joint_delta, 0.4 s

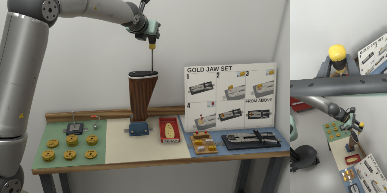R joints 37 24 1 87 17 13 160, 636 -415 458, 71 -43 -55, -52 -86 0, 33. Torso joints 576. Camera -435 -286 821, 86 -8 -51, -10 -100 -1

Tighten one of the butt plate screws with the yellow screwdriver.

R533499530492569524406467
